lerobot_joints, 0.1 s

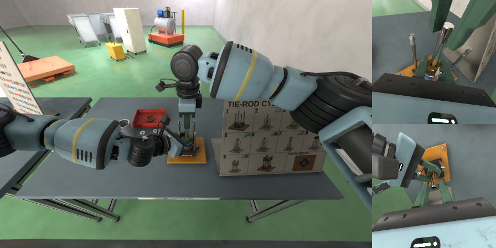R joints 121 10 -85 81 94 -96 162, 519 -2 183, 1 1 -100, 100 -1 1, 26. L joints 117 33 -115 120 5 -40 -89, 519 -2 100, 62 -63 -47, -71 -70 -1, 31. Torso joints 414. Base. Head 0 45. Camera 191 0 503, 71 0 -71, 0 -100 0
{"right_j1.pos": 120.7, "right_j2.pos": 10.4, "right_j3.pos": -85.4, "right_j4.pos": 81.5, "right_j5.pos": 93.7, "right_j6.pos": -95.6, "right_j7.pos": 162.1, "right_grip.pos": 24, "left_j1.pos": 116.7, "left_j2.pos": 33.1, "left_j3.pos": -115.5, "left_j4.pos": 119.8, "left_j5.pos": 5.2, "left_j6.pos": -39.9, "left_j7.pos": -88.8, "left_grip.pos": 28, "t1.pos": 414.1, "forward.pos": 0.0, "left.pos": 0.0, "turn_left.pos": 0.0, "pan.pos": 0.3, "tilt.pos": 45.0}

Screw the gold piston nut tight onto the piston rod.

{"right_j1.pos": 120.7, "right_j2.pos": 10.4, "right_j3.pos": -85.4, "right_j4.pos": 81.5, "right_j5.pos": 93.7, "right_j6.pos": -95.6, "right_j7.pos": 162.1, "right_grip.pos": 0, "left_j1.pos": 116.7, "left_j2.pos": 33.1, "left_j3.pos": -115.5, "left_j4.pos": 119.7, "left_j5.pos": 5.3, "left_j6.pos": -39.8, "left_j7.pos": -88.7, "left_grip.pos": 21, "t1.pos": 414.1, "forward.pos": 0.1, "left.pos": -0.1, "turn_left.pos": 0.0, "pan.pos": 0.3, "tilt.pos": 45.0}
